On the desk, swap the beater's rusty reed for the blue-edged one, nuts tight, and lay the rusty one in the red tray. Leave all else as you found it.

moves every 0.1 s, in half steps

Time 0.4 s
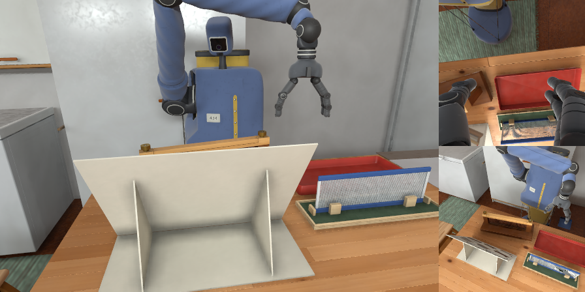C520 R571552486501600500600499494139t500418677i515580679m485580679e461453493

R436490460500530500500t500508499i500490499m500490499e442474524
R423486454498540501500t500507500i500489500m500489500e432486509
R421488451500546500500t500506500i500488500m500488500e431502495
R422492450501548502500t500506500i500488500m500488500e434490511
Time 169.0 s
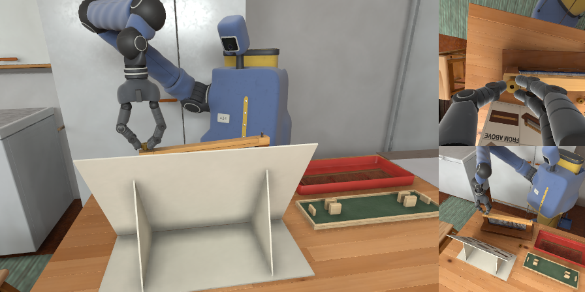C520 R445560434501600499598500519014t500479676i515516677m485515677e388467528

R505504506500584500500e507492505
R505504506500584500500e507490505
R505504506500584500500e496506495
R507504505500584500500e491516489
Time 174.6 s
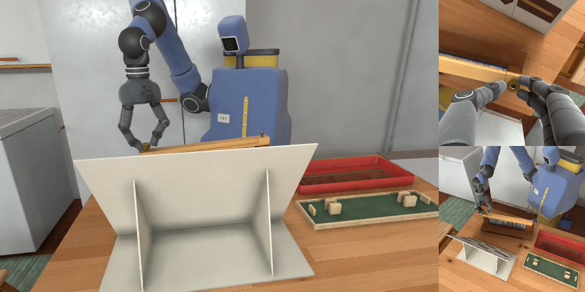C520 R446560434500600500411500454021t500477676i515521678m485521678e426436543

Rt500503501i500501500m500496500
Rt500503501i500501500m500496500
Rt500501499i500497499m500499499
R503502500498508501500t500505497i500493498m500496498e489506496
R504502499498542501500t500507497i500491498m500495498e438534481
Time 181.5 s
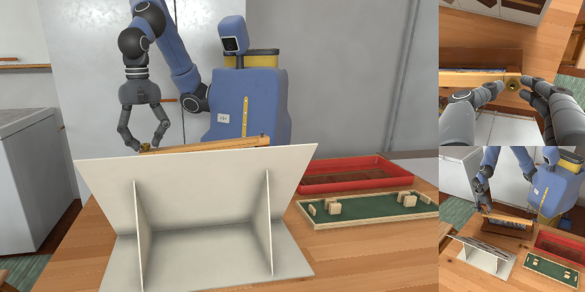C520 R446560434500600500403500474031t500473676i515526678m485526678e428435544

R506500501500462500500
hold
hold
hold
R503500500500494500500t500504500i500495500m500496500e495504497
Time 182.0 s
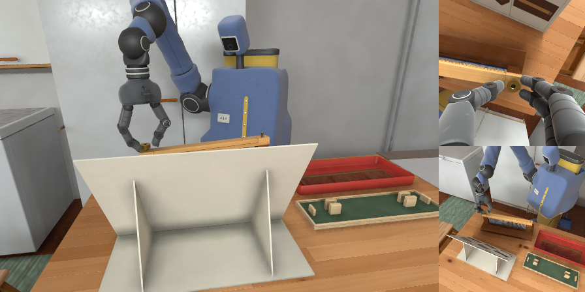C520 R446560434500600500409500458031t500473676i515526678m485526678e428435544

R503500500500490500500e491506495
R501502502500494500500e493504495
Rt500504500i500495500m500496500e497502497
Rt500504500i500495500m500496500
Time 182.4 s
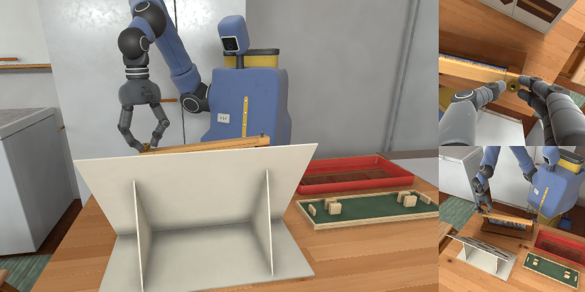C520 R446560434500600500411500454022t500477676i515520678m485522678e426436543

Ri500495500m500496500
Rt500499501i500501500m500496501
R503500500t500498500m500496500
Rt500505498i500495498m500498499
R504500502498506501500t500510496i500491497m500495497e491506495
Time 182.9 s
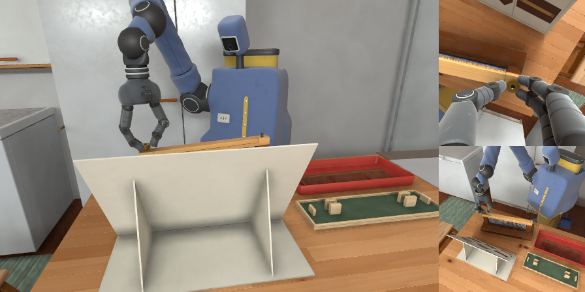C520 R446560434500600500411500454019t500478677i515520678m485518678e426436543

R506502501500542503500t500508498i500493498m500496498e438534481
R504502499500580500500t500508498i500492498m500494498e413552470
R500502500500598500500t500508497i500491497m500492497
R503500500501602502500t500510496i500491497m500491497
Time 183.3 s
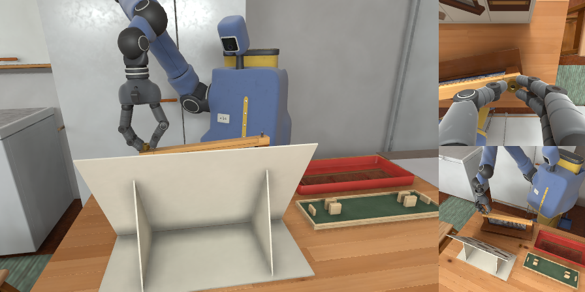C520 R446560434500600500400500503016t500479676i515517678m485518677e413443540

R504502502501602502500t500512495
R503502500501600502500i500491497
R501502502501602502500t500511496
R503502503498602501500e472526485
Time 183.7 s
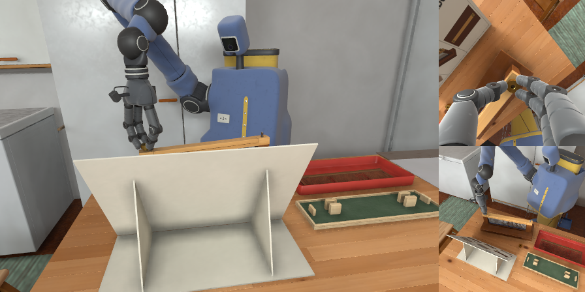C520 R446560433500600501431500573015t500480676i515517678m485518677e404450536

R503502503498600501500
R503502503501598502500
R503502503501594502500e482522484
R504502502501594502500
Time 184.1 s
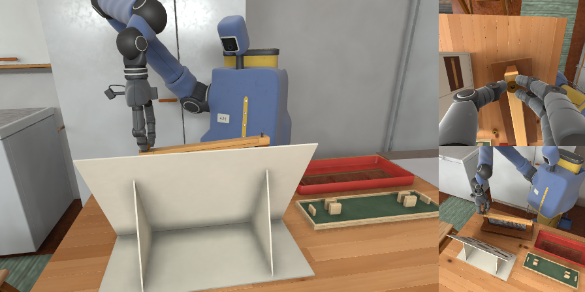C520 R445560433500600500500500600015t500480676i515516678m485518677e399455533

R503502503500596500500
R503502503500596500500e478524489
R504502505501596502500
R505502503501596502500
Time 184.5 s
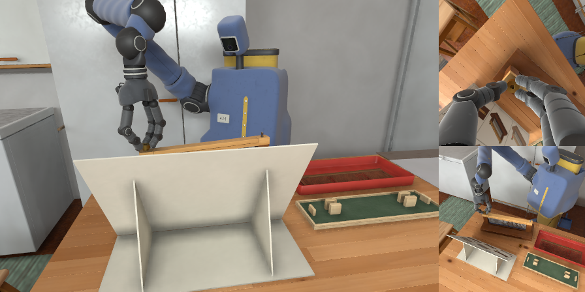C520 R445560434500600500567500574015t500479676i515516678m485517677e394461531

R505502503500596500500e483522488
R504502505500596500500
R505502503501596502500
R504502502501596502500e488518489
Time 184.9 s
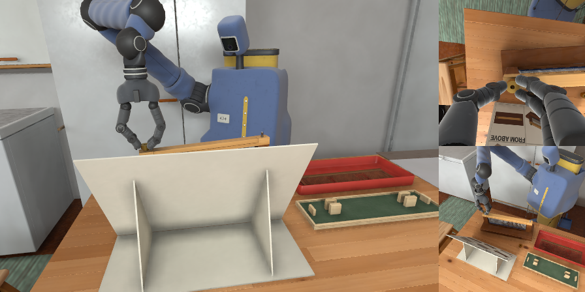C520 R445560434500600500600500509015t500479676i515516678m485517677e389466529

R505502503500594500500
R505502503500594500500e499502498
R504502502500588500500e509488505
R505502503500584503500
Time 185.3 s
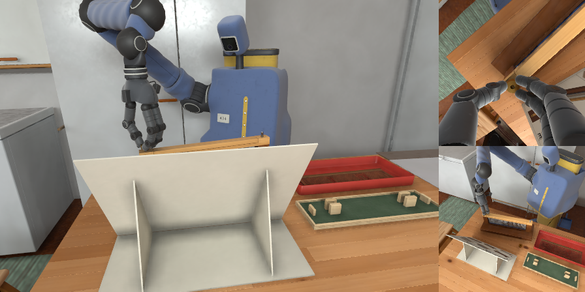C520 R445560434501600500581499442015t500479676i515516678m485518677e389466529

R504502502501584502500e494512492
R504502502500584500500e499504498
R504502502498586501500e507490505
R504502502498592501500e503496500
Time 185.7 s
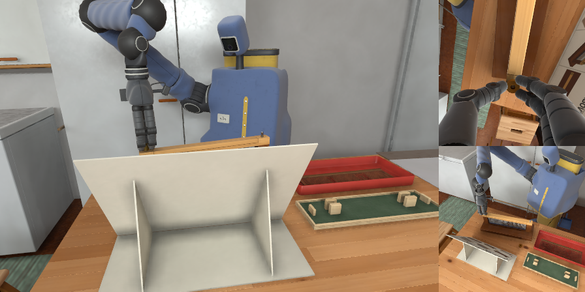C520 R445560434500600499529500404015t500480676i515516678m485518677e389466528

R504502502500584500500
R501502502500548500500
hold
hold
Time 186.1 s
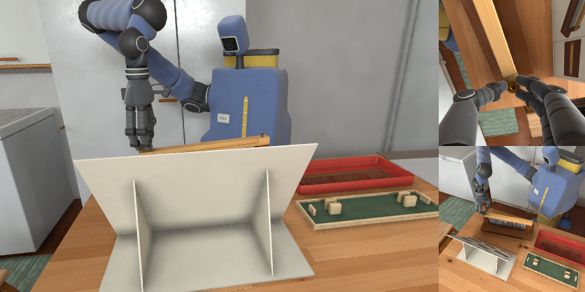C520 R445560434500600500490499400015t500480676i515516678m485518677e388468527

R501502502500496500500t500510496i500493497m500493498e507490505
R501502502500492500500t500505498i500497499m500497499e512484508
Rt500499500i500501500m500501500e509490505
R501502502500490500500t500498500i500501500m500502500
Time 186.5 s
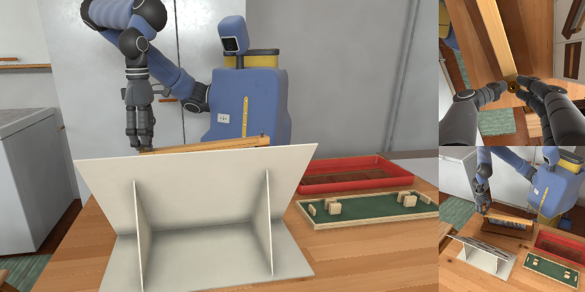C520 R445560434500600499493499400016t500479676i515517678m485519678e389466529

R501502502500458500500t500497500i500502500m500503500
R501500502500424500500t500496500i500503500m500504500e511484507
R501500502500408500500t500495500i500507500m500505500
R501498502500406500500t500497500i500507499e516478510
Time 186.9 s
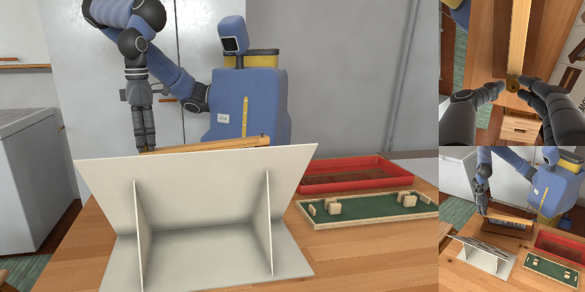C520 R445560434500600500533500406023t500476676i515521678m485522678e391463530

R502500499500406500500t500498500i500505500
R502500499500406500500i500502500e519478510
R500502500502406499500
R503500500500404500500e522476511
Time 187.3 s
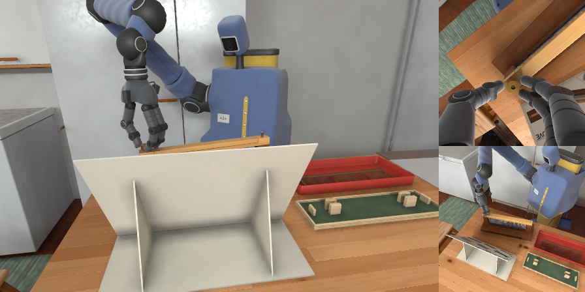C520 R445560434500600500587500452030t500473676i515526678m485525678e395458532

R504500499500406500500
R503500500500404500500e525476511
R502500499499402498500
R503498500499402498500e529474513
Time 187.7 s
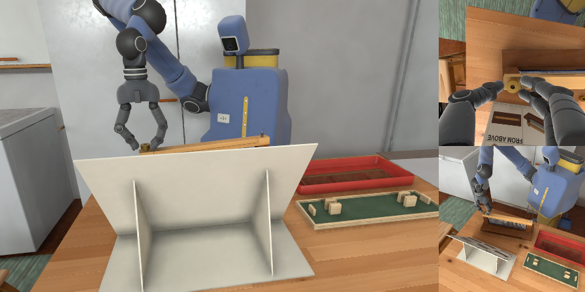C520 R445560434501600500595499532030t500473676i515526678m485525678e400453535

R504500502500400500500
R506500501500400500500
R504500499500402500500e533476509
R504500499500402500500
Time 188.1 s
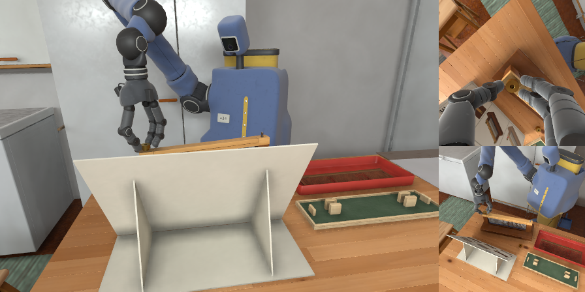C520 R445560433500600501546499589030t500473676i515526678m485525678e408447537

R504500502500402500500e536474512
R504500502499400498500
R504500502499398498500e539474512
R504500502500396500500
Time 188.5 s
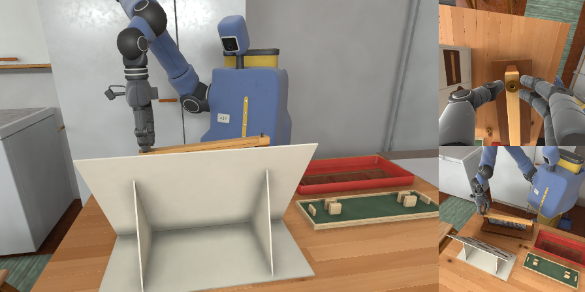C520 R445560434500600501471500596030t500473676i515526678m485525678e416441540

R504500502500396500500
R504500502499398498500e541478512
R503500503499398498500
R503498503500400500500e530486509
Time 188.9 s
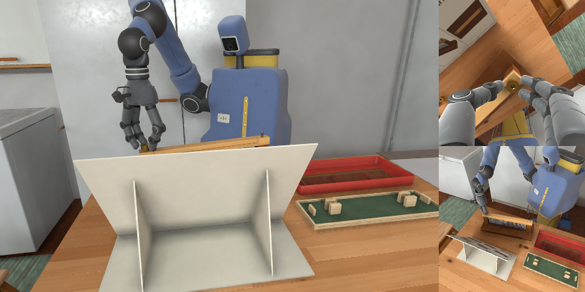C520 R446560434500600500411500546030t500473676i515526678m485525678e426436543

R503500503500404500500e511496501
R503502503502406499500e500500500
R503502503502406499500e497500500
R504500502500424500500e498500501
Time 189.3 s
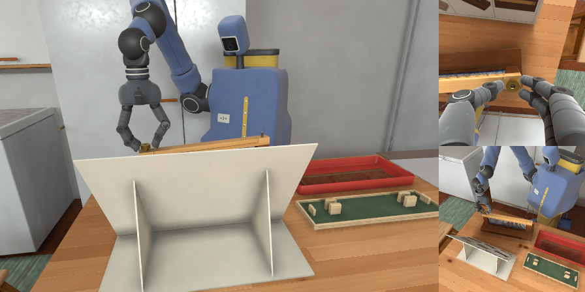C520 R446560434500600500403500474030t500473676i515526678m485525678e428435543

R504498502500462500500
R504500502500490500500
hold
hold
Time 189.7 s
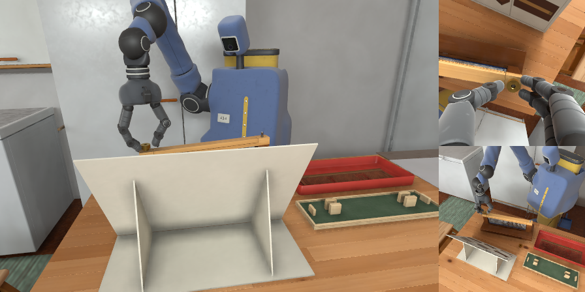C520 R446560434500600500409500458030t500473676i515526678m485525678e428435543

R503500500500496500500t500504500i500496500m500496500e493504498
R503500500500490500500e489506496
Rt500504500i500496500e492504496
R501500502500498500500t500504500i500496500m500496500
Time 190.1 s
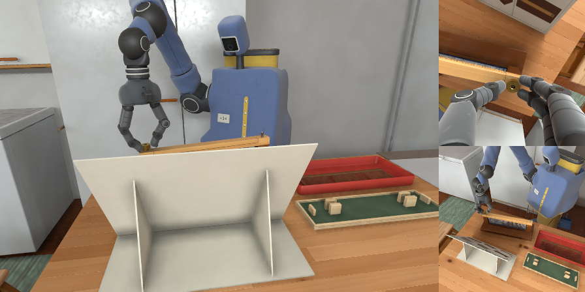C520 R446560434500600500411500454023t500477676i515523678m485522678e426436543

Rt500504500i500496500m500496500
Rt500501500i500496500m500496500
Rt500499500i500496500m500496500
Rt500502500i500499500m500499500
R504502502t500508498i500496499m500496499
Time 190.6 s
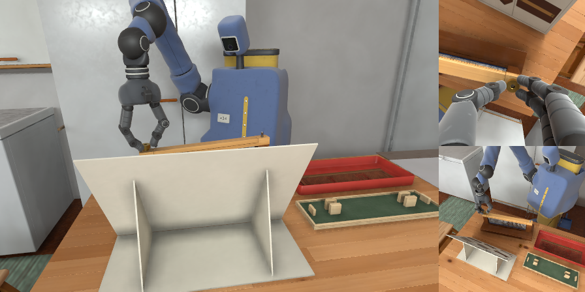C520 R446560434500600500411500454019t500477677i515519678m485518678e426436543

R504502502500506500500t500513495i500493497m500493497e489506496
R504502502498542501500t500513495i500492497m500491497e439532483
R503502500498582501500t500513495i500490496m500490496e413550473
R500502500500598500500t500511496m500489496
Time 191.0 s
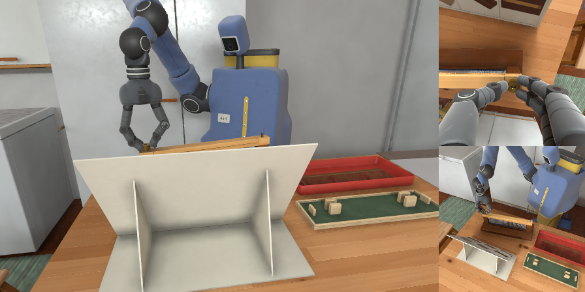C520 R446560434500600499401500484015t500481676i515518678m485518678e415442541

R503502500501600502500i500491497
R503502500501602502500
R503502500501602502500
R501502502501602502500
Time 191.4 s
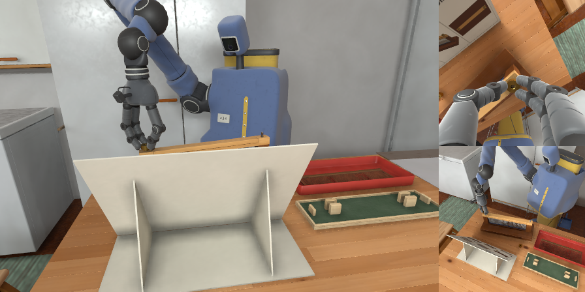C520 R446560434500600500413500550015t500480676i515517677m485518677e406448537

R501502502500600500500e473524486
R503502503498600501500
R503502503500598503500
R503502503501596502500
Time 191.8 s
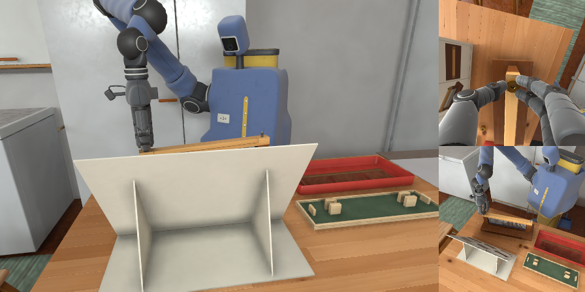C520 R445560433500600500472500596015t500480676i515517677m485517677e400454534

R503502503501596502500e480524485
R503502503501596502500
R503502503500596500500e481522487
R503502503500598500500
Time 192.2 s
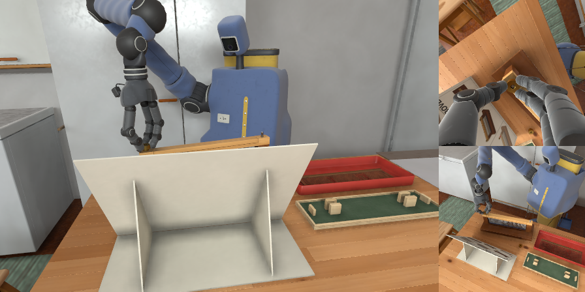C520 R445560433501600500552500585015t500480676i515517677m485517677e394459532

R504502505501596502500
R504502505501594502500e484522487
R504502505500596500500
R504502505500596500500e485520489
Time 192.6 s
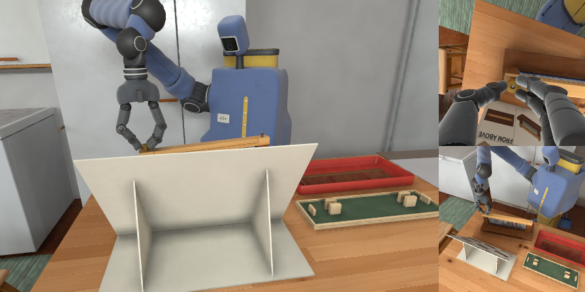C520 R445560434500600499596500528015t500480676i515517677m485517677e390465529

R504502505501596502500
R505502503501594502500
R505502503500594500500e499504498
R504502502500590500500e509486508
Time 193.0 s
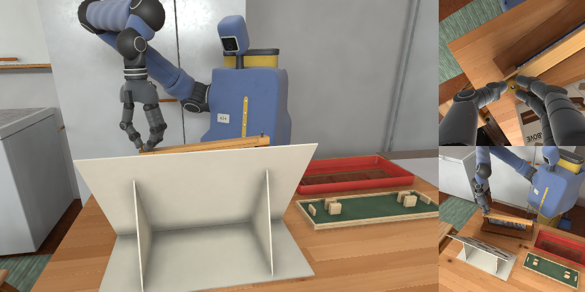C520 R445560434500600500590499456015t500480676i515517677m485518677e388467528

R505502503500586500500
R504502502500582500500e492512494
R504502502500584500500e500502497
R504502502500586503500e511488504
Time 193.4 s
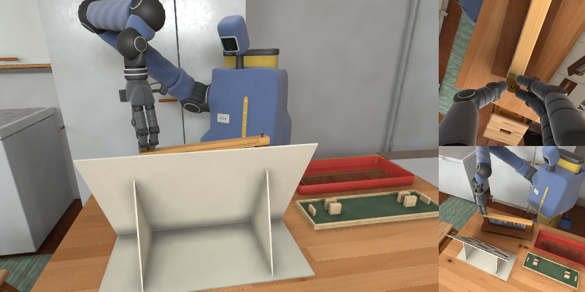C520 R445560434501600500545499411015t500480676i515517677m485518678e388467528

R504502502500592503500e504496499
R504502502500582500500
R503502500500546500500
R501502502500514500500
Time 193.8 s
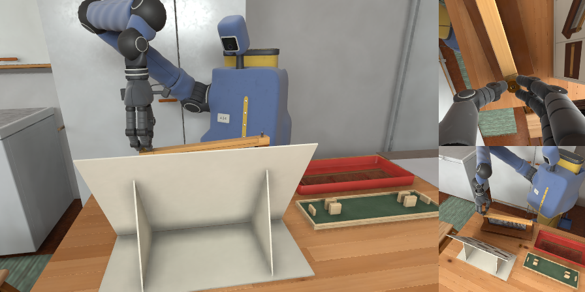C520 R445560434500600500491500400015t500480676i515517677m485518677e388468527

hold
hold
R501502502500496500500t500508497i500495498m500494498e508488506
R501502502500492500500t500502500i500499500m500498500e513482510
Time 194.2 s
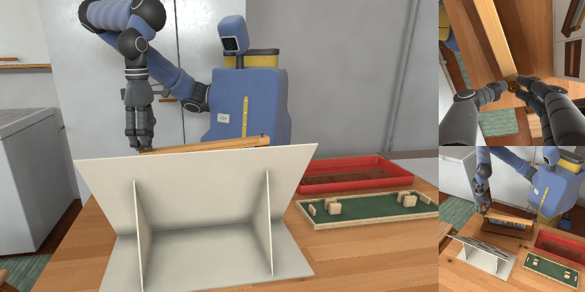C520 R445560434500600500491500400015t500480676i515517677m485518677e388467528

Rt500499500i500501500m500501500e508488506
R501502502498490501500t500498500i500502500m500502500
R501502502500458500500t500497500i500503500m500504500
R501502502500424500500t500495500i500506500m500506500e511486507
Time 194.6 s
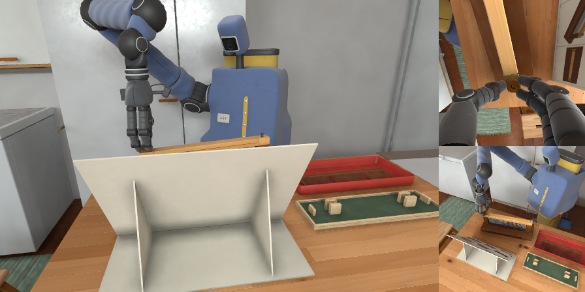C520 R445560435500600500508500400020t500478677i515520678m485520678e389465529

R503500500500410500500t500495500i500506500m500506500
R503498500500406500500m500504500e517480512
R502500499500406500500i500502500
R501500502500406500500e517478512
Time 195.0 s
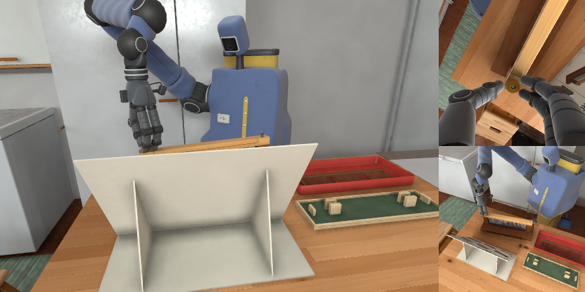C520 R445560434500600500571500430031t500473677i515526678m485526678e393461531

R501500502500406500500
R503500500500406500500e520478509
R503500497502406499500e525476511
R503500500502404499500
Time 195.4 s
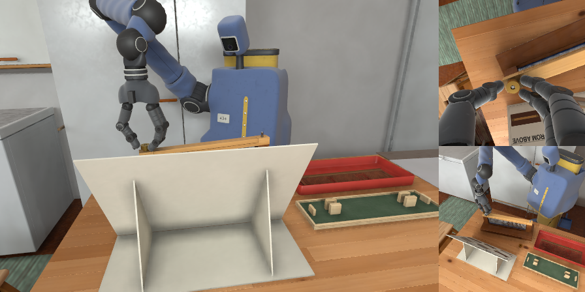C520 R445561434500600500600500495031t500473677i515526678m485526678e398456533

R503500500499402498500e525476511
R504500499499402498500
R504500499500402500500
R503500500500402500500e533474512
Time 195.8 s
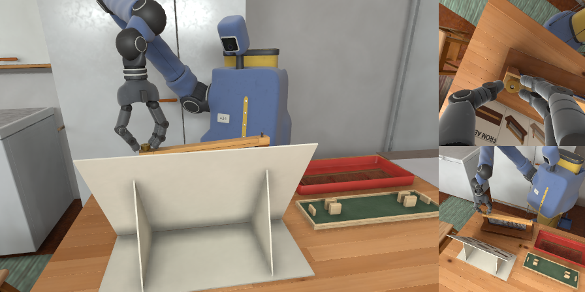C520 R445560434500600501576499565031t500473677i515526678m485526678e404450536

R503500500499402498500
R504498502499402498500e534474513
R504500502500402500500
R506500501500400500500
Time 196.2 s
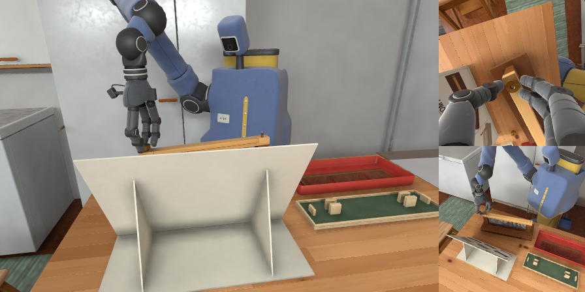C520 R445560434500600501510499600031t500473677i515526678m485526678e412444538

R506502501499398498500e537476511
R504500502499398498500
R503498503500396500500
R504498502500398500500
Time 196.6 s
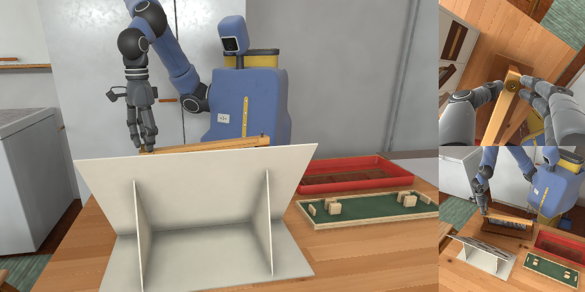C520 R446560434500600501435499576031t500473677i515526678m485526678e421439541

R504500502499398498500e543478511
R503500503499400498500e532484510
R504500505500404500500e511494504
R503502503500406500500e500500500
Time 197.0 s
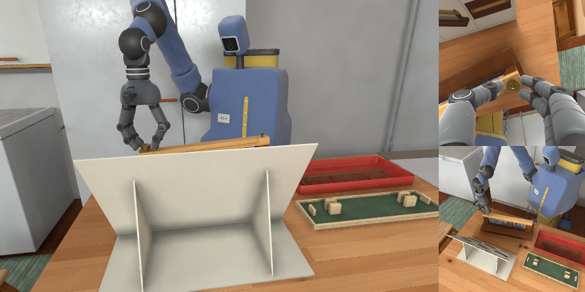C520 R446560434499600500401499511031t500473677i515526678m485526678e428435543

R501502502500406500500e497500500
R503500503500424500500
R504500502500462500500e500502500
hold
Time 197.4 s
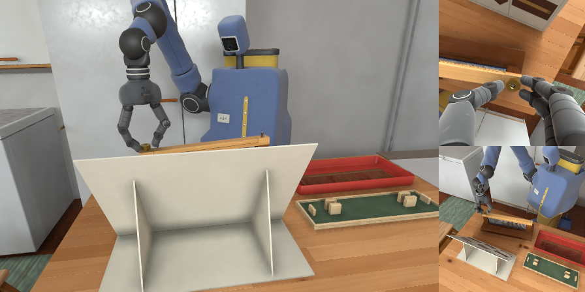C520 R446560434499600500409499459031t500473677i515526678m485526678e428435544

hold
hold
R504500502500494500500t500505500i500495500m500495500
R504500502500490500500e489504496
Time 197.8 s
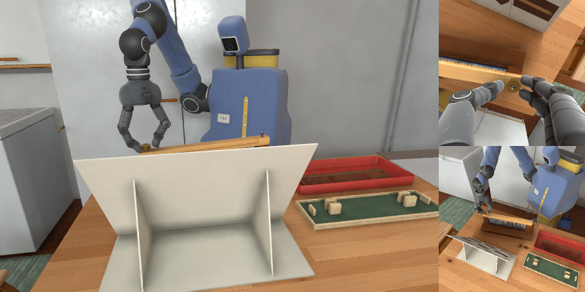C520 R446561434499600500410499457029t500473677i515525678m485525678e428435544

R503500500500492500500t500505500
Rt500505500i500495500m500495500
R503500500500500500500t500505500i500495500m500495500
Rt500499500
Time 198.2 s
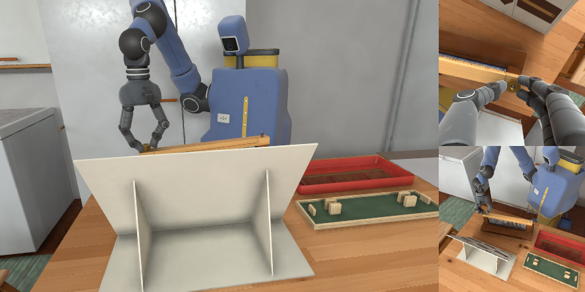C520 R446560434500600500411500454018t500479677i515519678m485520678e426436543

Rt500501500i500499500m500499500
Rt500511496i500494497m500493497
Rt500521492i500487495m500486495
R504500502500508500500t500526488i500482493m500481492e488506495
R503500500500544500500i500483493e438534481
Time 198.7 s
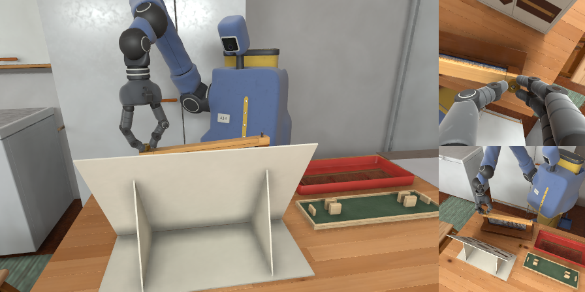C520 R446560434500600500410500456014t500481676i515517677m485519678e425436543

R503500500500582500500i500482493m500480492e413550473
R500500500500598500500
R503500500501602502500
R504500502501602502500t500524489
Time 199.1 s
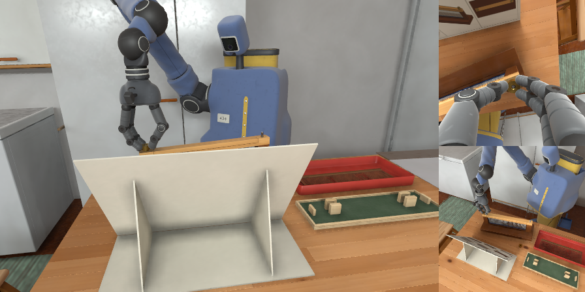C520 R446560433500600500403500524013t500481676i515516677m485518678e410445538

R503502503500602503500
R503502503500600503500
R503502503500600500500e474526485
R503502503500598500500
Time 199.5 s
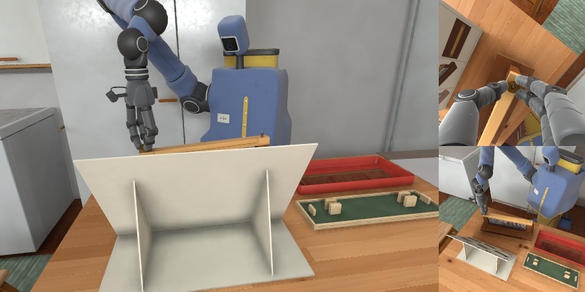C520 R445560433500600500448500585013t500481676i515516677m485518678e403451535

R504502505501598502500
R504500505501598502500
R504502505501596502500e480522485
R504502505500598500500
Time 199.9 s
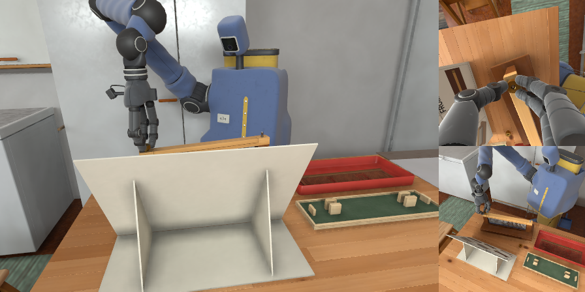C520 R445560433500600500520500598013t500481676i515516677m485518678e397457532

R505502503500598500500e480522488
R505502503501596502500
R505502503501596502500
R505502503500598500500e483524488
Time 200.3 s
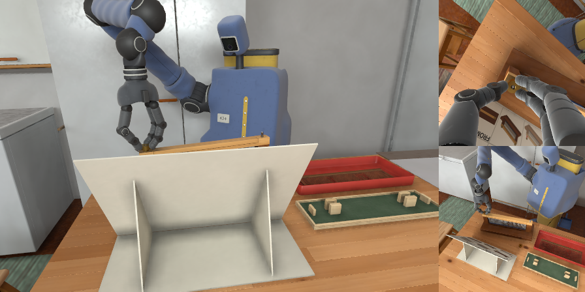C520 R444560434500600500581500559013t500481676i515516677m485518678e392462530

R505502503500598500500
R507502502500594500500
R507502502501592502500e488518489
R507502502501588502500
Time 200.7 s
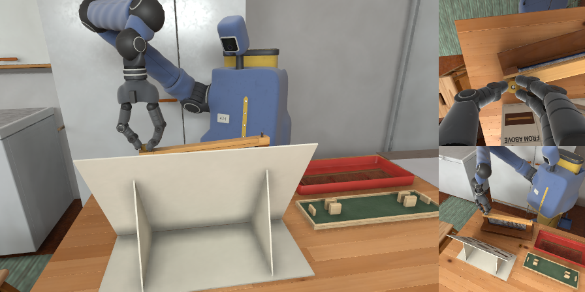C520 R444560434501600499600499498013t500481676i515516677m485518678e388467528

R507502502500586500500e500502497
R506502501500584500500e508488506
R506502501500586500500
R506502501500586500500e494510492
